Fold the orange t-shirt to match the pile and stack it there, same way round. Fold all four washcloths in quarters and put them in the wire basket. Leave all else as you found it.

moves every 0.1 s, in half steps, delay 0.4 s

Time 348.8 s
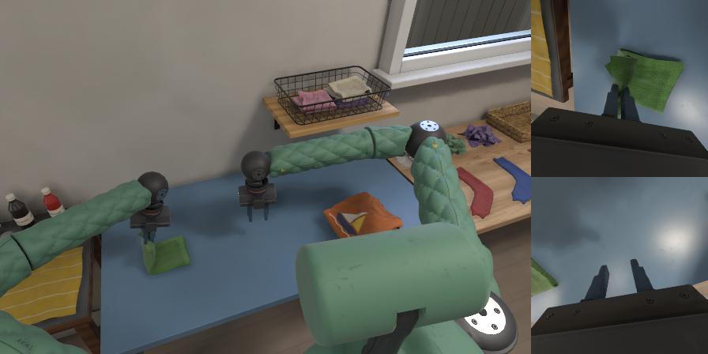C539 R494702447500600499599500513039e619636463 L409707428475596491591527531007e358634326

L531514509497500509500
L527516508498500512500e522502549
L523518506498500512500e524504550
L521518506497500509500e522506544
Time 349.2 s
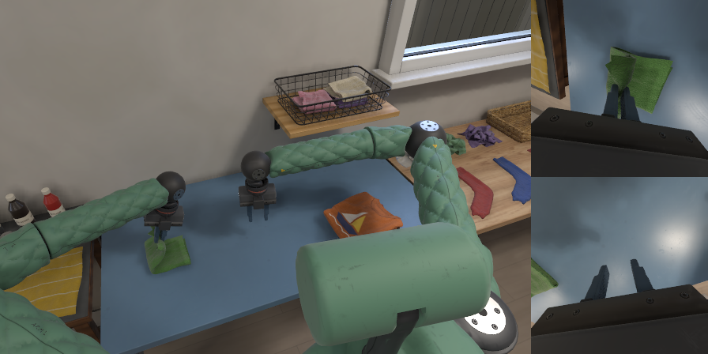C539 R494702447500600499599500513039e619636463 L416709431468594488589534530007e362633336

L519522505497500509500
L515520506497500509500
L512520502497500509500
L508518501497500507500
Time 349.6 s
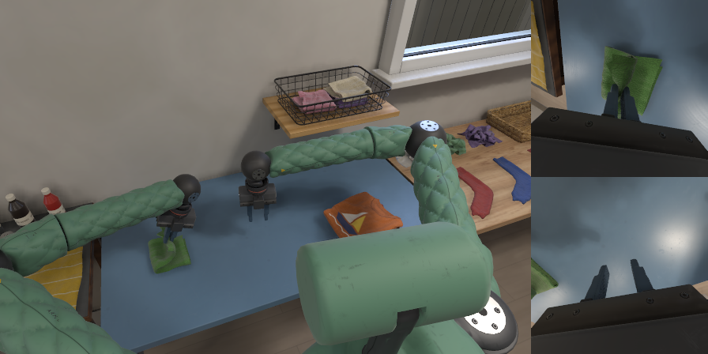C539 R494702447500600499599500513039e619636463 L421713433461591486586542529007e366633344

L506516500498500506500
L504514500498500506500
L504510500500500506500
L503508499
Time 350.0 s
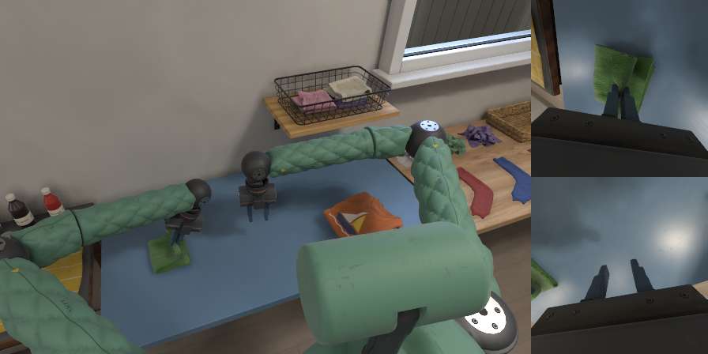C539 R494702447500600499599500513039e619636463 L424717434456588484584547528007e370634351

L501506498499500504500
hold
L501500498
L501500498
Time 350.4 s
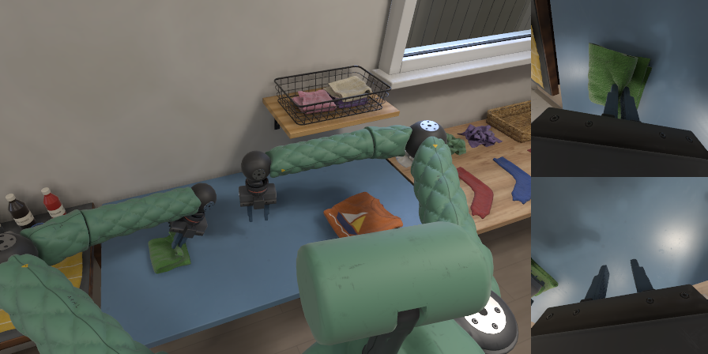C539 R494702447500600499599500513039e619636463 L426722435451586483581552528007e372636354

hold
hold
hold
hold
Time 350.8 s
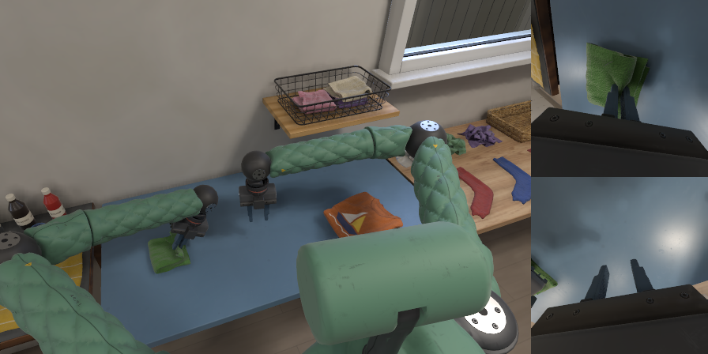C539 R494702447500600499599500513039e619636463 L426723435450585482580553527007e372636355

hold
L499498497
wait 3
L503496499500500500507
L504492500500500500517
